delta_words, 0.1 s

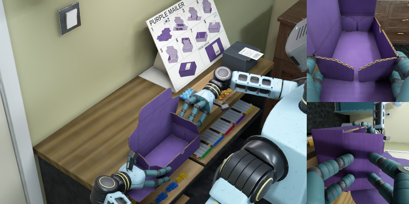R 119 999 1205, -59 28 -76, -17 -96 -22, 21, tips 19 -14 127, 19 24 131, -19 24 130, -19 -13 127. L -1 1049 1047, 59 30 75, 79 0 -62, 112, tips 18 61 131, 19 -67 130, -19 -66 131, -19 61 132. Base. Camera 1879, 0 61 80, 100 -1 0

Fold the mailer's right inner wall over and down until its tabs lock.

R left 5 down 7 near 6 tipaway 5 tipright 4 open 27t500475504i500504500m500504500r500476504 L right 1 down 2 away 1 tipaway 0 close 15t500479504i500534507m500536505r500466504 B500500500
